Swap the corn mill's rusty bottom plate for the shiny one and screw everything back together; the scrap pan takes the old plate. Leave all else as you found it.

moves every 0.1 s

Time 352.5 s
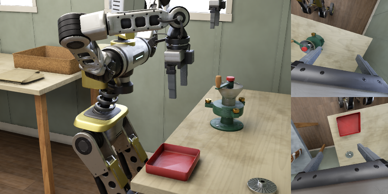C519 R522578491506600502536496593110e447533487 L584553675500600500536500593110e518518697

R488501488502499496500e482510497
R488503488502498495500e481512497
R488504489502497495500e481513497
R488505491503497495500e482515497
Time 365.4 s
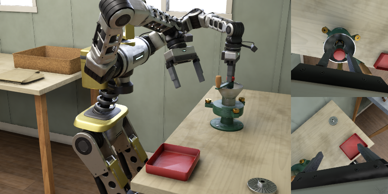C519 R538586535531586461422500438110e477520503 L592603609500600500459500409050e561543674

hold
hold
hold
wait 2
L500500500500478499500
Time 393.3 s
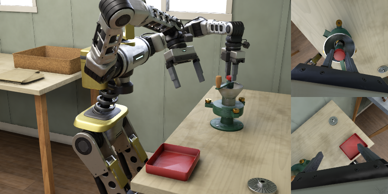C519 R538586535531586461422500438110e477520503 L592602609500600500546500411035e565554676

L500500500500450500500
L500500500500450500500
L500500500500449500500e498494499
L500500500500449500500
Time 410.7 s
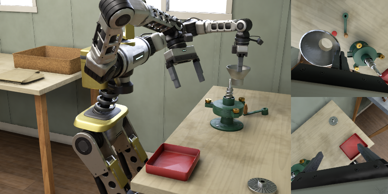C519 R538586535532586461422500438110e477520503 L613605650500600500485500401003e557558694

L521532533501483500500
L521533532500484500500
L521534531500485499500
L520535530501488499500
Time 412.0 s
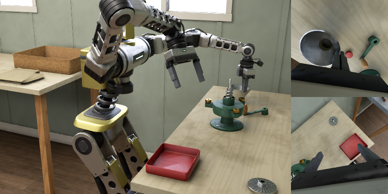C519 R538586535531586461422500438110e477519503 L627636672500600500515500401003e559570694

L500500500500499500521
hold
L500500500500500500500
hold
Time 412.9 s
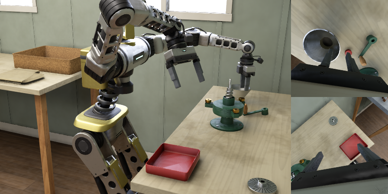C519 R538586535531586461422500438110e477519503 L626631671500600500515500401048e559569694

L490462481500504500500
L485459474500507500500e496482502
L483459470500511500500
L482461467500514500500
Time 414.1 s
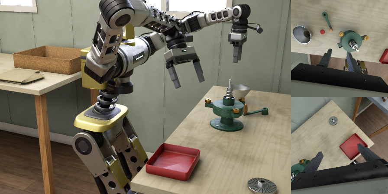C519 R538586535531586461422500438110e477520503 L602586628500600500452500412048e560549684

L476498456500517500500e507493478
L479517463500517500500
L484535472500516501500
L491547484499514501500
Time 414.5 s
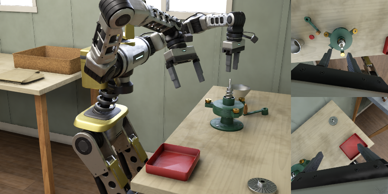C519 R538586535531586461422500438110e477519503 L592595610500600501429500429048e564550676

L496552492499512500500e506519502
L499551497500508500500e504518503
L500546499500504500500e504518502
L500533500499502500500e503515502
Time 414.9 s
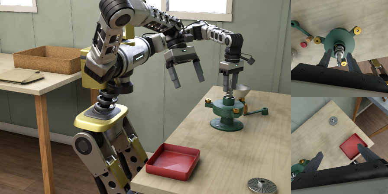C519 R538586535531586461422500438110e477519503 L592616609500600500422500437048e566558676

L500518501e501507502
L500509501500500500500
L500504500
hold
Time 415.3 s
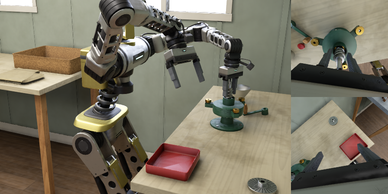C519 R538586535531586461422500438110e477519503 L592620609500600500422500438048e567560677

hold
L500500500500500500471
hold
hold
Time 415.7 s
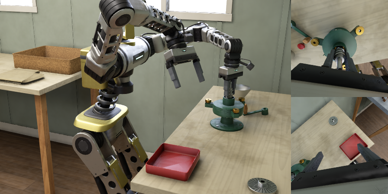C519 R538586535531586461422500438110e477519503 L592620609500600500422500438032e567560677

hold
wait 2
L500493500
L500484500
L500472499
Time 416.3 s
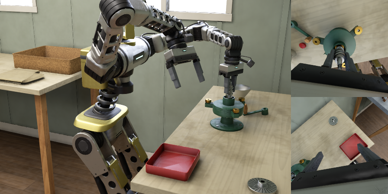C519 R538586535531586461422500438110e477519503 L592617609500600500422500438032e566559677

L500464500
L500460500
L500460500e496482496
L500460500e496482495
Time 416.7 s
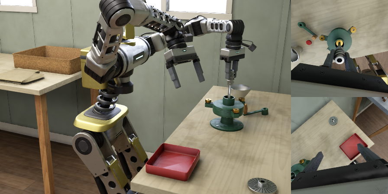C519 R538586535531586461422500438110e477519503 L592598609500600500422500438032e565553676

L500463501e496484496
L501471505
L503482511500499500500
L506500522500497500500
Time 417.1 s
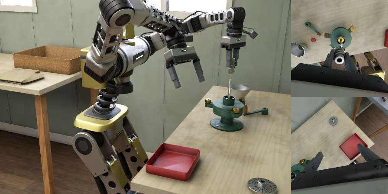C519 R538586535531586461422500438110e477519503 L593588613500600500423500437032e563548676

L509518531500496500500
L510531534500494500500
L510536534500492500500e492517527
L509538532500491500500e491517525
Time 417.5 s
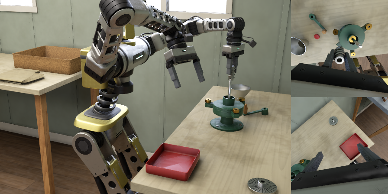C519 R538586535531586461422500438110e477519503 L597602628500600500430500429032e560555688

L509539531500491500500e492518521
L509541530500491500500e491518520
L508542529500492500500e491517518
L507542527500492500500e492516515
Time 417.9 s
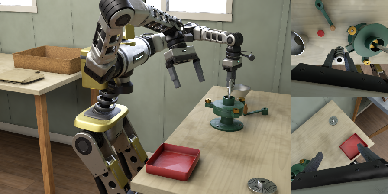C519 R538586535531586461422500438110e477520503 L600618639500600500438499421032e556563697

L507543525500492500500e493515512
L506544521500493500500e495513508
L505543517500495499500
L503537511500497499500
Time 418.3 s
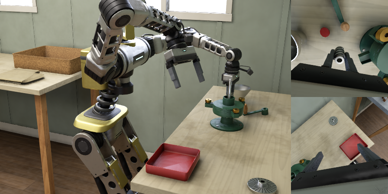C519 R538586535531586461422500438110e477520503 L603640650500600500447500415032e554569701

L501531505
L500521501
L500512499
L500505499
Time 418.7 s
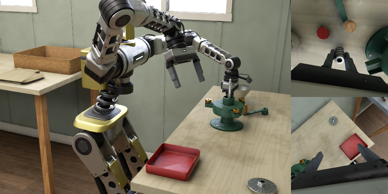C519 R538586535531586461422500438110e477520503 L603649650500600500448500415032e555573700

hold
hold
L500501500500500500516
hold
hold
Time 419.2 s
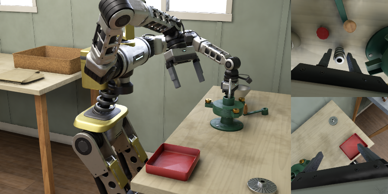C519 R538586535531586461422500438110e477520503 L603649650500600500448500415048e555573700

hold
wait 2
L500492500
L500483500
L500472499500498500500
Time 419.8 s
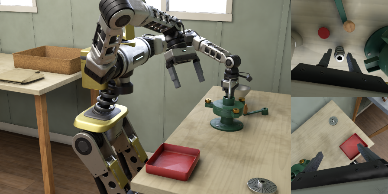C519 R538586535531586461422500438110e477520503 L603645650500600500448500415048e554572700

L501463496500496501494
L504462484500493500500
L507466470501491500500e514484480
L510473461501491501500e519484471
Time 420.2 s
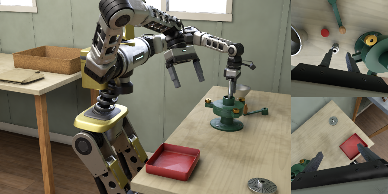C519 R538586535532586461422500438110e477520503 L605629643500600500456500410042e557567697

L511479457500491500500e520488466
L510487459500492500500e517492467
L509494465500493500500
L505506477500495500500
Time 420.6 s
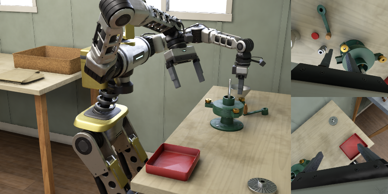C519 R538586535531586461422500438110e477519503 L610623626500600500468500405042e565563682

L503515489
L501516497500499500500
L500513500
L500509500
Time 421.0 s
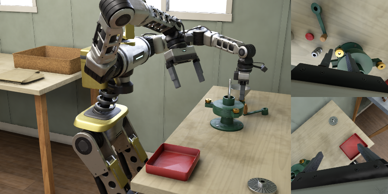C519 R538586535531586461422500438110e477519503 L610629623499600500471500404042e567565679

L500504500
L500501500
L500500501500500500472
hold
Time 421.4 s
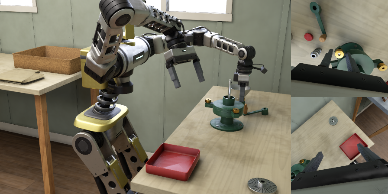C519 R538586535531586461422500438110e477519503 L610630623500600500470500404034e567566679

hold
L500500500
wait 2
L500500500500477500500
L500500500500454499500e499497501
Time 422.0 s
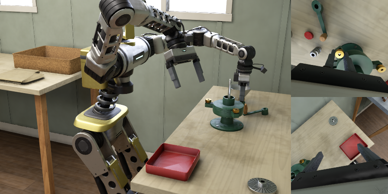C519 R538586535531586461422500438110e477519503 L610630623499600500484500401027e567566679

L500500500500447499500
L500500500500447500500e500496499
L500500500500446500500
L500500500500446500500
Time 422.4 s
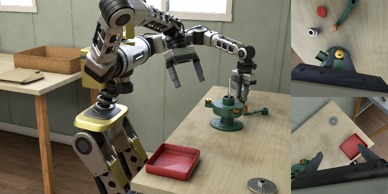C519 R538586535531586461422500438110e477519503 L610630623500600500561500421027e566565679

L500500500500446500500e500498499
L500500500500446500500
L500500500500446500500e499496500
L500500500500446500500
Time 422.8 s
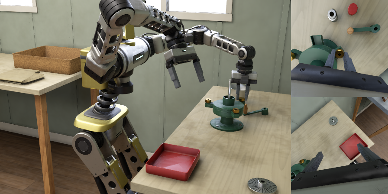C519 R538586535531586461422500438110e477519503 L610630623500600500600500491027e566564679

L500500501500446500500e500496499
L500500501500446500500
L500500500500446500500
L500500500500446500500e500495498
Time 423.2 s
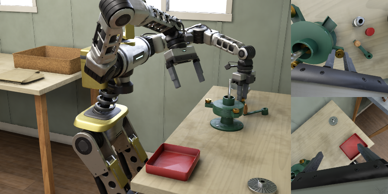C519 R538586535531586461422500438110e477519503 L610630623500600500574500567027e566563678

L499500500500446500500
L499500500500446500500
L499500500500446500500e499496500
L499500500500446500500
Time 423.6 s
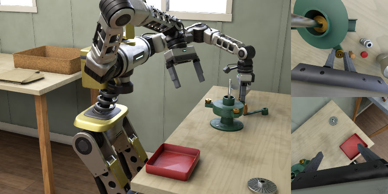C519 R538586535531586461422500438110e477519503 L610630623500600500511500599027e566560678

L499500500500447500500
L499500500500447500500e500495498
L499500500500446500500
L499500500500446500500
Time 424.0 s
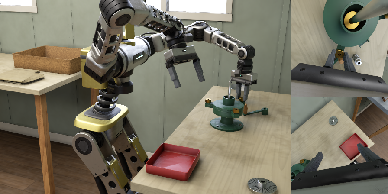C519 R538586535531586461422500438110e477519503 L610630623500600500427500569027e566559678

L499500500500446500500e500495497
L499500500500446500500
L500500500500446500500
L500500500500450500500e500495497
